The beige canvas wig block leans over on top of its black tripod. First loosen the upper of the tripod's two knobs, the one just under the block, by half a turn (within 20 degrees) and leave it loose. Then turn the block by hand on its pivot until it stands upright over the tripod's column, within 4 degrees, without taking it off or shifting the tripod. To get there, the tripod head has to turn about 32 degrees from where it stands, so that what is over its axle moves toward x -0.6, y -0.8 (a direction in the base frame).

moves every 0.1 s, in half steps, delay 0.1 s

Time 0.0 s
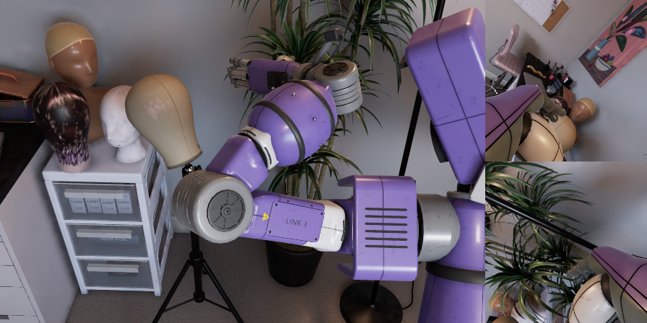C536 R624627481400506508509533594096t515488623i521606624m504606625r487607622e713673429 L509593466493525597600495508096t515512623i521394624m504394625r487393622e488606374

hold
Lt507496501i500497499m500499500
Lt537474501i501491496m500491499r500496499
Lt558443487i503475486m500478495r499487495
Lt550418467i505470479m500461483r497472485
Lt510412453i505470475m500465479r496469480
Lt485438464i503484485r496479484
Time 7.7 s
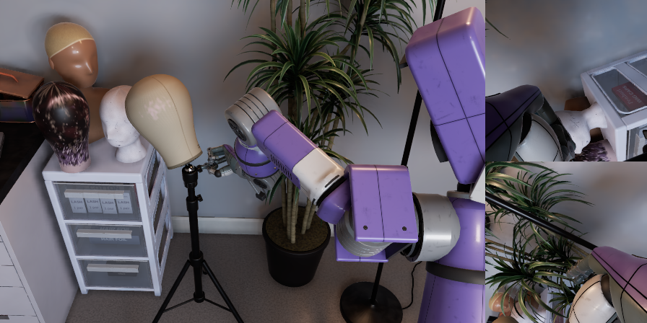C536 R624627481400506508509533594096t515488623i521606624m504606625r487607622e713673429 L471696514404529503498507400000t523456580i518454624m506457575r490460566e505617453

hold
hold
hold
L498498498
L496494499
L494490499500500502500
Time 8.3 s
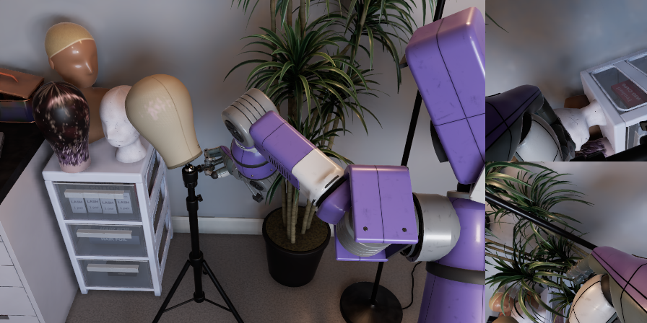C536 R624627481400506508509533594096t515488623i521606624m504606625r487607622e713673429 L469696513404529504498507400000t523456580i518454624m506457575r490460566e504617452

L498490498
L500488498i498497501
L502486498i498497501
L503488495i498497501
L503490495t499500500i499500500e492494489
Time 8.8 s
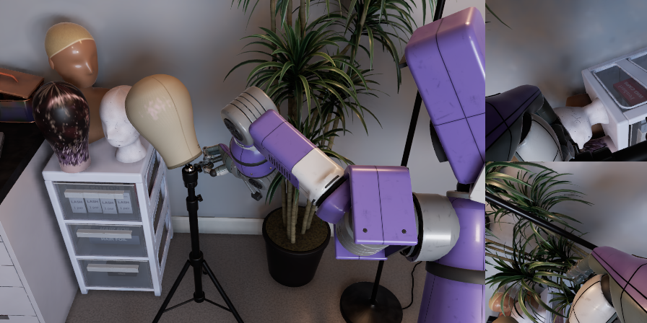C536 R624627481400506508509533594096t515488623i521606624m504606625r487607622e713673429 L468694512404528504498507400000t523456580i517451625m506457575r490460566e503615451

L503492495i500502499
L505492495
L507494493i500503499
L507496493t499500500
L507498493i501504499
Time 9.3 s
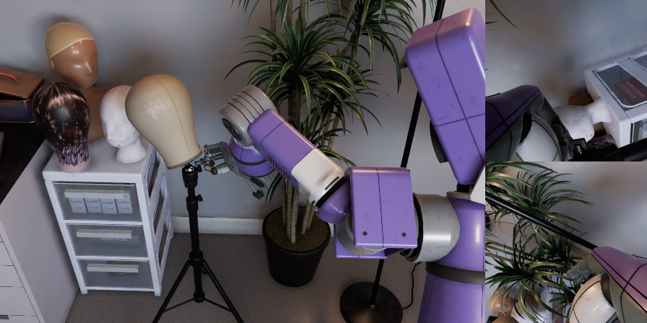C536 R624627481400506508509533594096t515488623i521606624m504606625r487607622e713673429 L469691511404528504498507400000t522456580i517448626m506457575r490460566e502613449

L507500493
L507500493
L507502491
L507504491i501507498
L507506491i501508498
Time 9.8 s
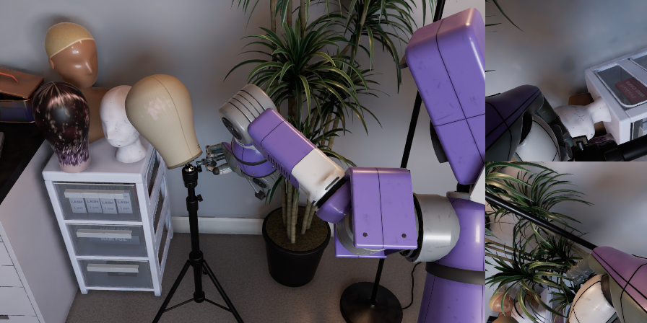C536 R624627481400506508509533594096t515488623i521606624m504606625r487607622e713673429 L471691510404528504498507400000t521456580i516446626m506457575r490460566e502613449

L507508491i501510497
L505512491i502511497
L503516491i502512496
L501518494i502512496
L499518496
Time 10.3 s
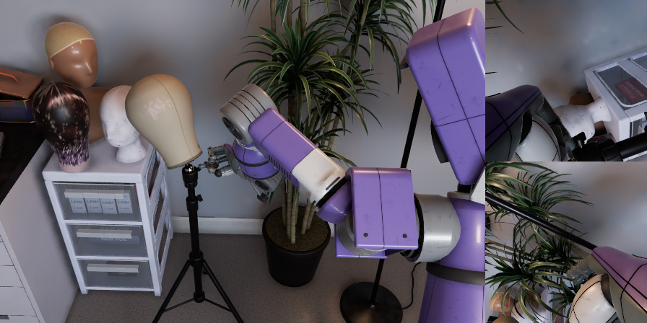C536 R624627480400506508509533594096t515488623i521606624m504606625r487607622e713673429 L472691508404527504498508400000t521456580i517453624m506457575r490460566e502613449

L498516498i501505498
L498512500i501503499
L498510502i500502499
L498510502i500501500
L499508504i499498501
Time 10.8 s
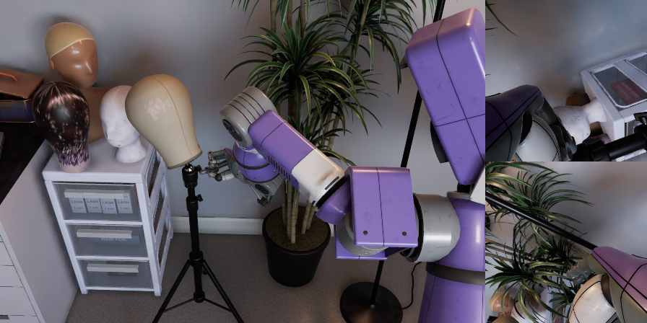C536 R624627481400506508509533594096t515488623i521606624m504606625r487607622e713673429 L472695507404528504498507400000t521457580i518458622m506457575r490460566e503615450

L497506505i499497501
Li499496502
L498502502i499495502
Li499494502
Li499495502
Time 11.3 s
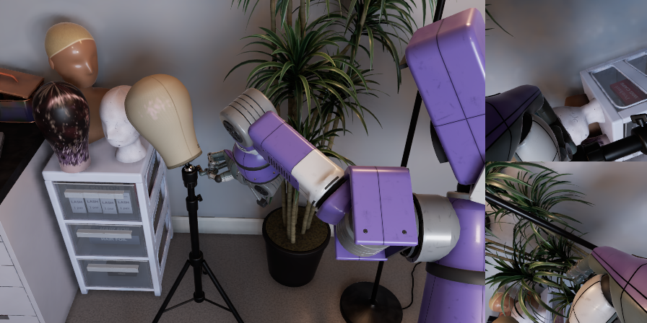C536 R624627480400506508509533594096t515488623i521606624m504606625r487607622e713673429 L472696508404528504498507400000t521457580i518459622m506457575r490460566e503616451

Li499492503
L499500504i499492503
L497500505i499493502
L495502507i498492503
L495504507
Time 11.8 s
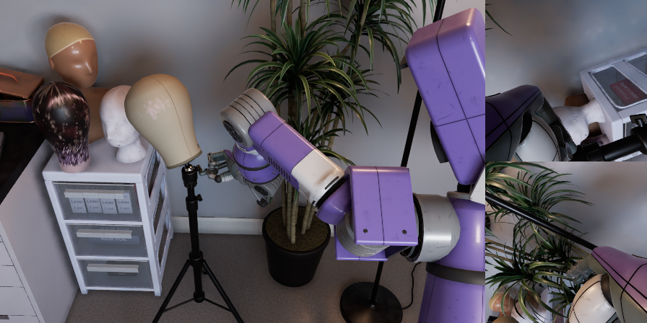C536 R624627480400506508509533594096t515488623i521606624m504606625r487607622e713673429 L472696508404528504498507400000t521456580i518458622m506457575r490460566e503616451

Li498491503
Li498491503
hold
Li498491503
Li498491503
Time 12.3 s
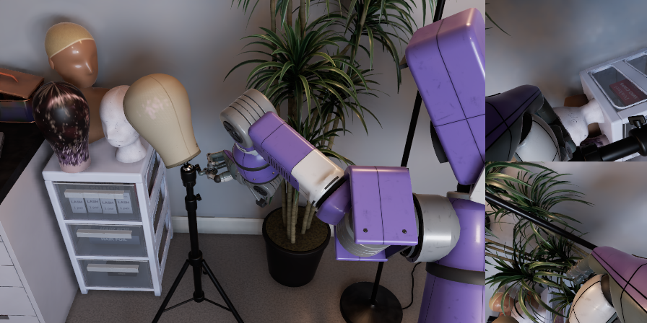C536 R624627480400506508509533594096t515488623i521606624m504606625r487607622e713673429 L471697508404528504498507400000t521456580i518455623m506457575r490460566e503616451

hold
L500500500
L504498497i498491503
L507498493i498491502
L513498490i498491502
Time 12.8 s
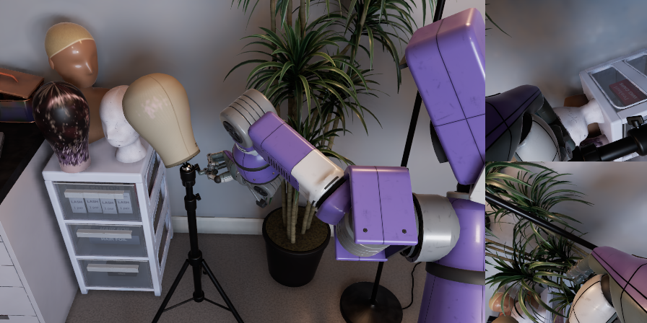C536 R624627481400506508509533594096t515488623i521606624m504606625r487607622e713673429 L472697508404528504498507400000t521456580i517452625m506457575r490460566e503616451

L522492486
L530482483
L534482483i500499500
L528486485i500503499
L517492491i501503499
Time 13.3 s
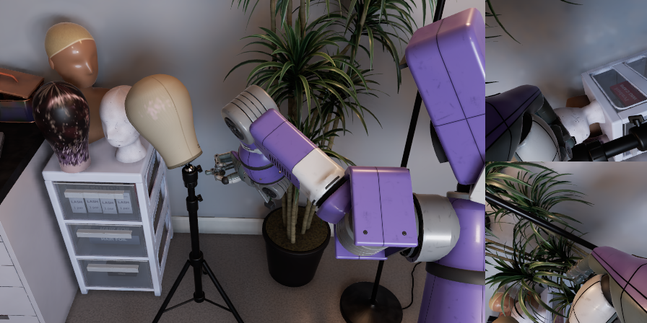C536 R624627481400506508509533594096t515488623i521606624m504606625r487607622e713673429 L478694504404528504498507400000t521456580i517449626m506457575r490460566e504614451

hold
Li500498501
Li499498501
hold
Lt499500505i499492502m500499501
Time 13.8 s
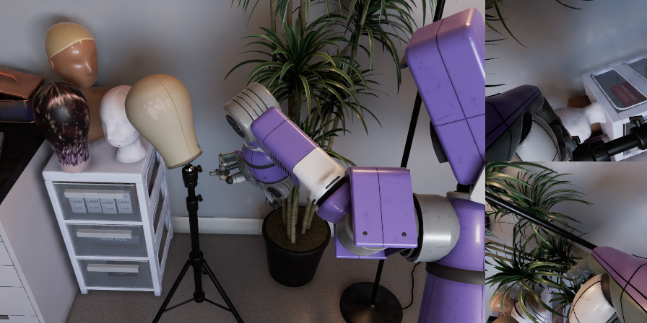C536 R624627481400506508509533594096t515488623i521606624m504606625r487607622e713673429 L480693503404528504498507400000t521456580i517453624m506457575r490460566e504613451

Lt497508526i498468504m499493516r499499507
Lt496532541i500441496m498466537r498485534
Lt496563531i502432483m498436536r496444547
Lt496572502i504453482m499424516r498416529
Lt498549488i504478488m500448499r500431506
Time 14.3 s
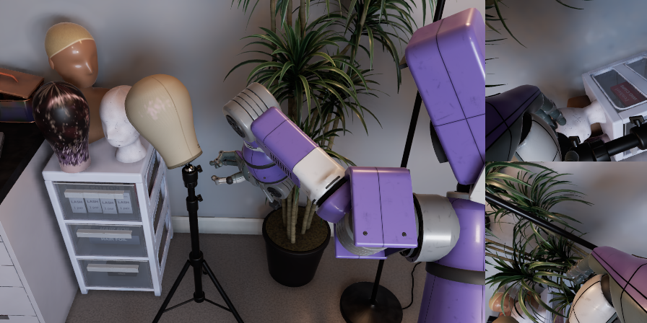C536 R624627481400506508509533594096t515488623i521606624m504606625r487607622e713673429 L480693503404528504498507400059t517485621i516397623m504426612r488445602e504613451

Lt500522486i503490492
Lt500506493m500490495r500486493
Lt500503496r500492496
L502500498500500498500m500496498
L505500491500498490500r500498499
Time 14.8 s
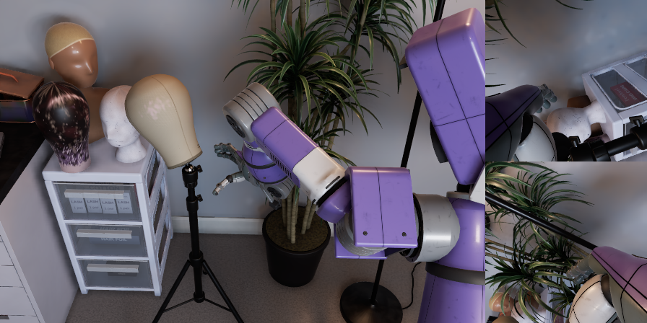C536 R624627481400506508509533594096t515488623i521606624m504606625r487607622e713673429 L480693503404528504498507400096t515536607i521371607m504371609r488371606e504613451

L507500483501496482500
L512500472504494473500e465488457
L514500463505492467500
L514500461504490463500
L514500461504488463500
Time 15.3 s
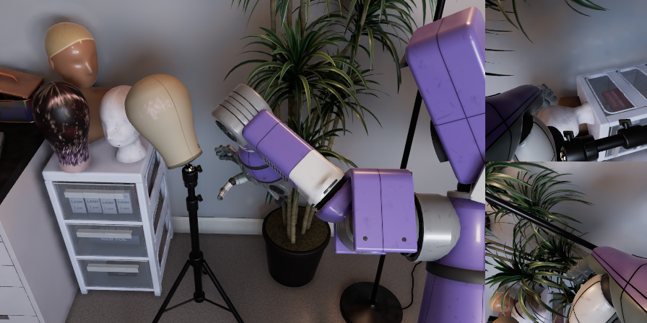C536 R624627481400506508509533594096t515488623i521606624m504606625r487607622e713673429 L483694497411545501504509400096t515537606i521370607m504369608r488369605e498610443

L514500461506488463500
L512500462509486464500
L508498462509486464500
L507498465509484466500
L503496467509482466500
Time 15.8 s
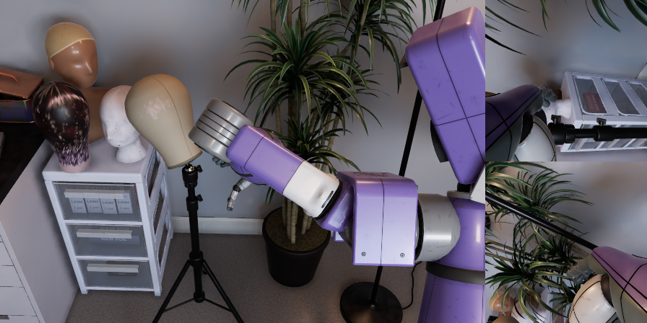C536 R624627481400506507509533594096t515488623i521606624m504606625r487607622e713673429 L487695487430571496518512402096t515537606i521370607m504369608r488369605e489609425

L499496470509482468500
L496496472509482470500
L492496473511480468500
L488494478511478470500
L485494480514478472500
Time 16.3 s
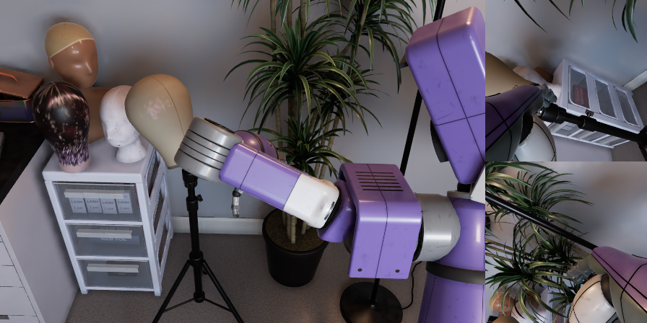C536 R624627481400506507509533594096t515488623i521606624m504606625r487607622e713673429 L487695479455589494537512408096t515537606i521370607m504369608r488369605e485607410

L483494482514478472500
L481492483514478472500
L479492485514478472500
L476492488514478474500
L474494490516480473500
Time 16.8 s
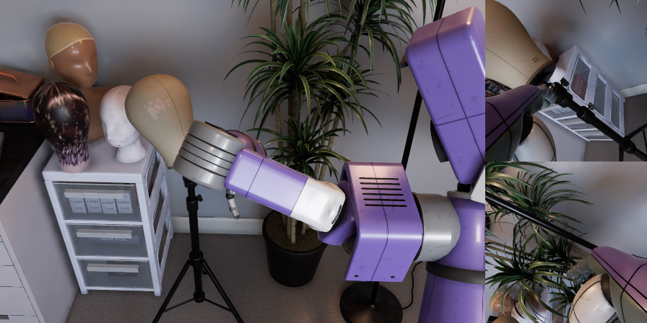C536 R624627481400506508509533594096t515488623i521606624m504606625r487607622e713673429 L484693475481598500558511419096t515537606i521370607m504369608r488369605e486602399

L474492490516480473500
L472492492516480473500
L471492494518480473500
L471492496520480473500
L469490499520480473500
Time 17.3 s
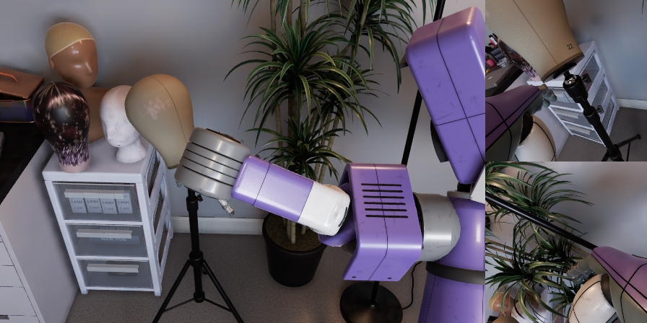C536 R624627481400506508509533594096t515488623i521606624m504606625r487607622e713673429 L478691473504599513573506432096t515537606i521370607m504369608r488369605e488600390

L468490501520482475500
L468490503520484475500
L468490505522484474500
L465488508524484474500
L465488510524486474500
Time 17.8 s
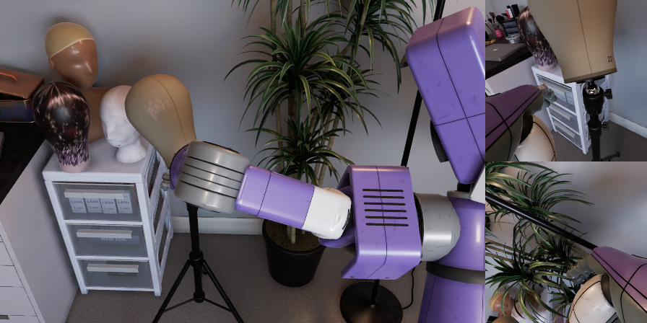C536 R624627481400506508509533594096t515488623i521606624m504606625r487607622e713673429 L471688474524591534584498446096t515537606i521370607m504369608r488369605e488602384

L467488511524486474500
L467486511524486474500
L466486513524486474500
L466486513527488476500
L466486513527488476500
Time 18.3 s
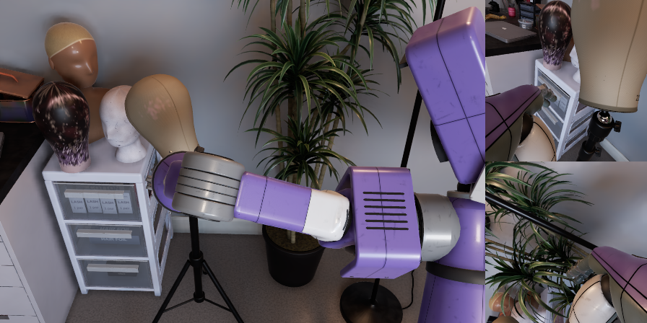C536 R624627481400506508509533594096t515488623i521606624m504606625r487607622e713673429 L462684478538574556588488455096t515537606i521370607m504369608r488369605e486604383

L464486516527488476500
L466486515527490476500
L466486517528490473500
L466486517529490475500
L466486517527490476500
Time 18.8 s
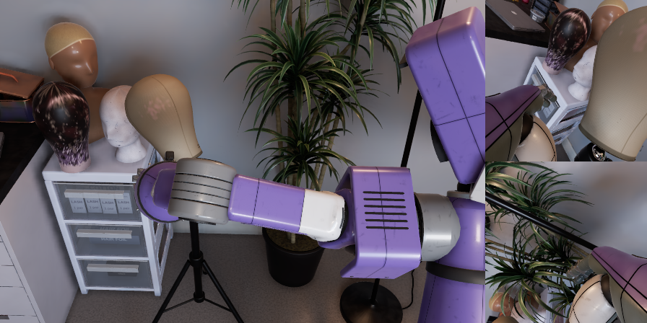C536 R624627481400506508509533594096t515488623i521606624m504606625r487607622e713673429 L454680483546547575589478459096t515537606i521370607m504369608r488369605e484609385

L468486517527490476500
L472488515523490478500
L476490514522492482500
L481492511516496487500
L489494506511498490500
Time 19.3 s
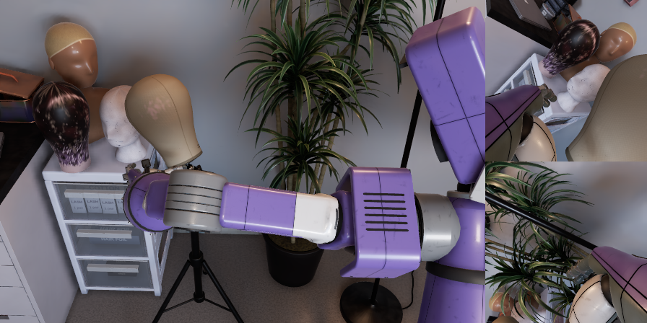C536 R624627481400506508509533594096t515488623i521606624m504606625r487607622e713673429 L446675487547520586587469460096t515537606i521370607m504369608r488369605e481617388

hold
L498498500
hold
hold
L506504513500498500500t500496504i500504504m500504503r500504503
L515506528t500494504i500503502m500503501
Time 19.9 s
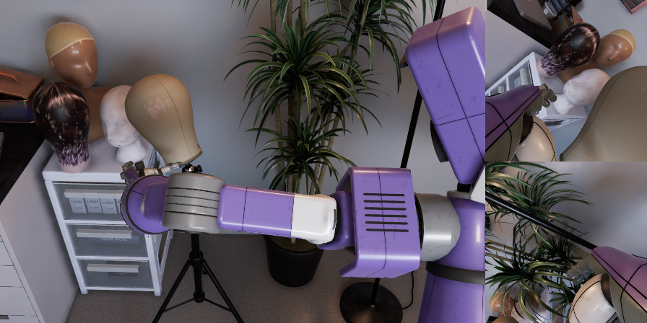C536 R624627481400506508509533594096t515488623i521606624m504606625r487607622e713673429 L445674488547514587585467460096t515537606i521370607m504369608r488369605e480619389

L523508545t500498502i500501502m500502502r500502502
L529510554t500497502i500502502m500501501r500501501
L532512560t500489507i500508504m500505502
L532510562t500501500i500502501m500501500
L526508553i500498499m500500501
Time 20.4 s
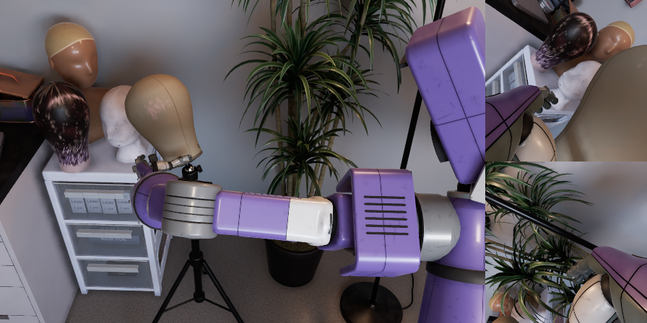C536 R624627481400506508509533594096t515488623i521606624m504606625r487607622e713673429 L450676500546514588586467460096t515530611i521376611m504374611r488373608e478625392

L521506541t500506496m500498500
L515504530
L511502520
L506502511
hold
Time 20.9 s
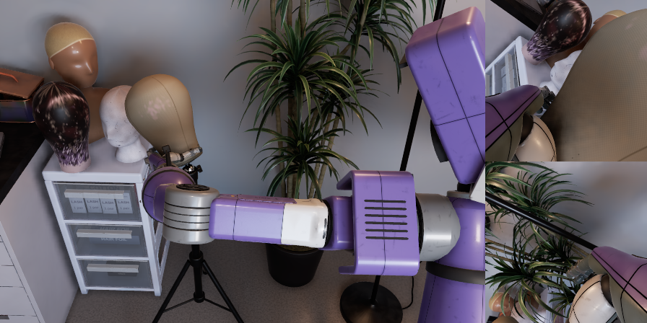C536 R624627481400506508509533594096t515488623i521606624m504606625r487607622e713673429 L456678510546514588586467460096t515533609i521374610m504374611r488373608e477631396

hold
hold
Lt500500501
hold
L498500498
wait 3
Lt500494504i500506505m500505505r500505505
Lt500490507i500512509m500511509r500511509
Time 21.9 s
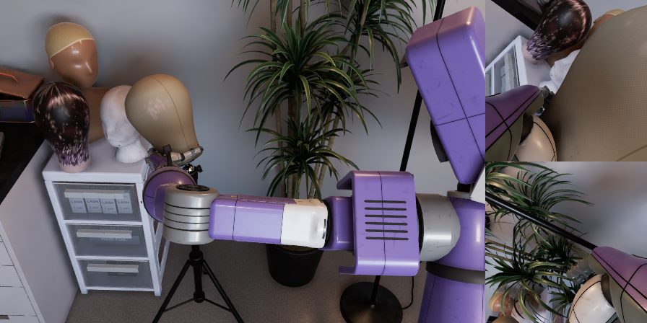C536 R624627481400506508509533594096t515488623i521606624m504606625r487607622e713673429 L456678510546514588586467460096t515533610i521374610m504373611r488373608e477631396

Lt500488507i500513509m500512509r500512509
Lt500498503i500513509m500513508r500514508
Lt500507495i500512507m500513506r500514506
Li500513505m500513504r500513504
Li500502501m500512502r500511502
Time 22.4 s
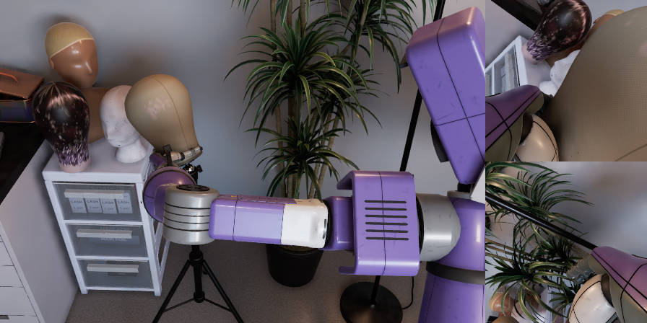C536 R624627481400506508509533594096t515488623i521606624m504606625r487607622e713673429 L456678510546514588586467461096t515527616i521390622m504390624r488391620e477631396

Lt500487507i500510503m500501500r500501500
Lt501471513i499518504m500503500
Lt502458513i499529505m500507500
Lt502464506
Lt501458505i500535500m500516499r500504500
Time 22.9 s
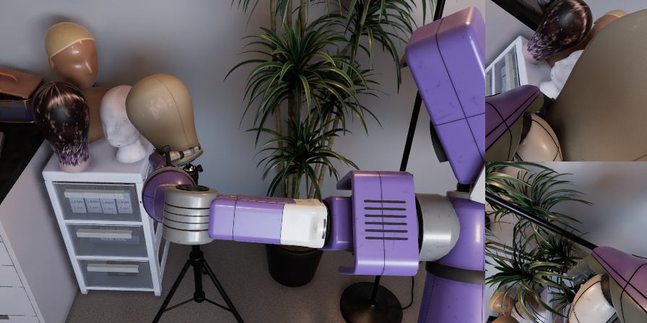C536 R624627481400506508509533594096t515488623i521606624m504606625r487607622e713673429 L455678510546514588586467461096t515518620i521398625m504401625r488397621e477631396

Lt500452503i500536500m500517500r500510500
Lt500453502r500511500
hold
Li500536500r500508501
hold
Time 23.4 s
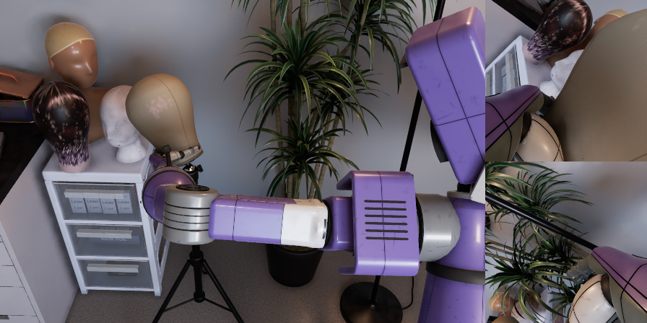C536 R624627480400506508509533594096t515488623i521606624m504606625r487607622e713673429 L456678510546514588586467460096t516515622i521398624m504400625r488404621e477631396

L501500504503500504500t498463503i500531502m500515500r500507501
L502500502507500509500t497471503i500527502m500514500r500505501
L502498502515500516500t496476503i500525502m500513500
L504498501517500520500t494479503i501524503r501504500
L506494499520500521500t490482502i502524503m502512500
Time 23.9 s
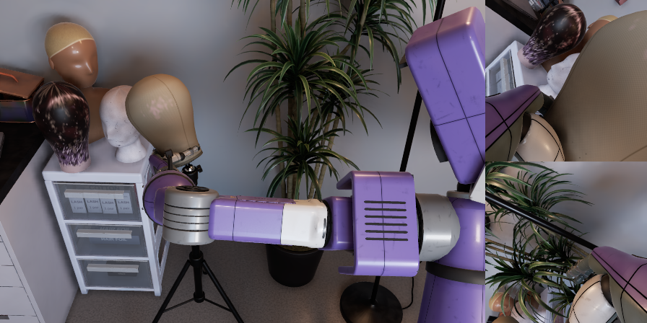C536 R624627481400506508509533594096t515488623i521606624m504606625r487607622e713673429 L455678509545512588588475459096t521514622i519396624m503400625r487405622e477632396

L510492496520500523500t486483501i503523503
L513488494522500525500t481485501
L515486492522500527500t476481501i504529503m504513500r502504501
L515486490523500529500t475466501i505539502m504518500r502507501
L515488490523502529500t475459499i505542501m504520499
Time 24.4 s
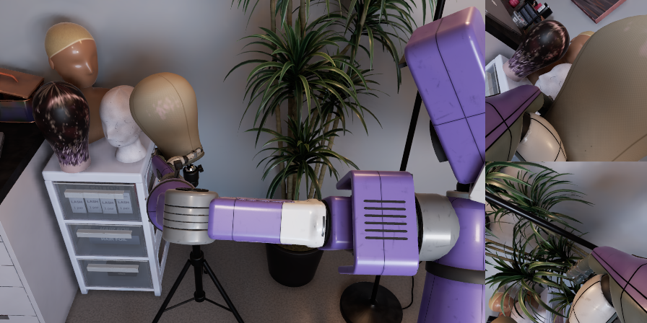C536 R624627481400506508509533594096t515488623i521606624m504606625r487607622e713673429 L457678508543507590590493458096t525513622i517396623m502400625r487405622e477633397

L515492490523502529500t476458499
L517494489523502529500t476466500i504534502m504516500r501505500
L515496490523500529500t476475500i504529503m504513500r501504500
L515496490523500529500t479480500i505527503m504512500r501504500
L513498492518502525500t481482500i504526503m503513500
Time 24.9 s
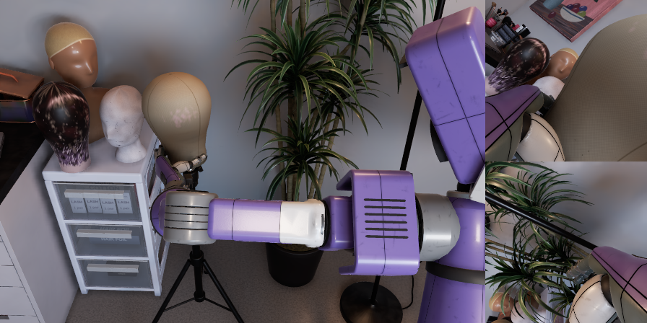C536 R624627481400506508509533594096t515488623i521606624m504606625r487607622e713673429 L460676506542500591590516459096t520513622i519396623m504399625r488404622e477635398

L509498493516502522500t482484500i504525503r500504500
L507498495513500518500t483485501i504524504m503513501
L506500497508500515500t480474500i503531503m503516500r500505501
L504500499506500511500t480478500i503528503m503514500
Lt482481500i503526503m502513500
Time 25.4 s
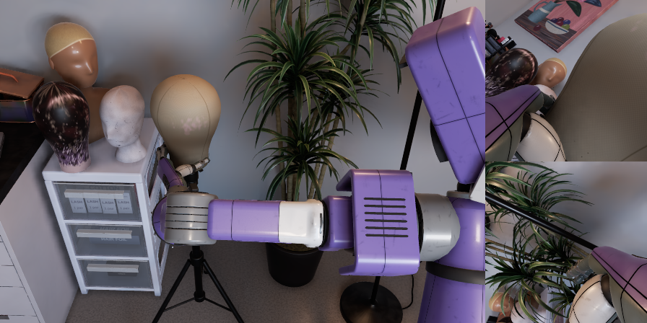C536 R624627481400506508509533594096t515488623i521606624m504606625r487607622e713673429 L462676504542497591587528460096t519514622i521396624m505399625r489404622e477638400

L500500502501500504500t483483500i503525503m502512500r500503500
L500498502496502499500t483484500i503524503r500502500
L500498502493502497500t484485500i502523503m502511500
Lt486486501
Lt488487501i501522503
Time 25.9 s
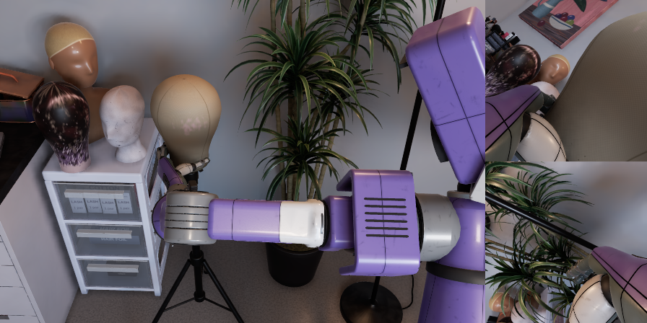C536 R624627480400506508509533594096t515488623i521606624m504606625r487607622e713673429 L462676504543499590588523459096t515514622i523397624m506399625r489403621e477637399

Lt489487501
Lm500510501
Lt495494501i500510502m500505500r500501500
Lt499500500i500501500m501500500r500499500
Lt499501500i500499500m500499500
Lt499501499i500499500m500498500r500498500
Lt500501499i500498500m500498500r500497500
